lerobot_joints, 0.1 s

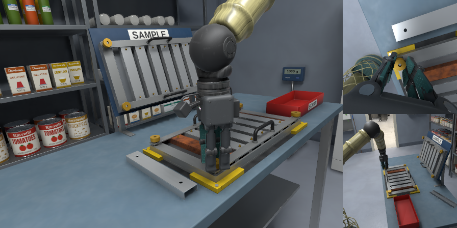R joints 122 7 47 98 -56 -54 31, 713 94 60, 1 0 -100, 58 -81 1, 26. Torso joints 606. Base. Camera 577 499 295, 48 -83 -29, -87 -48 -8
{"j1.pos": 122.2, "j2.pos": 7.1, "j3.pos": 47.3, "j4.pos": 97.6, "j5.pos": -56.4, "j6.pos": -53.8, "j7.pos": 31.2, "grip.pos": 23, "t1.pos": 605.7, "forward.pos": 0.0, "left.pos": 0.0, "turn_left.pos": 0.0}

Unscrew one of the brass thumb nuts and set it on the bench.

{"j1.pos": 118.8, "j2.pos": 9.8, "j3.pos": 51.6, "j4.pos": 97.6, "j5.pos": -61.2, "j6.pos": -57.1, "j7.pos": 5.3, "grip.pos": 15, "t1.pos": 606.5, "forward.pos": 0.0, "left.pos": 0.0, "turn_left.pos": 0.0}
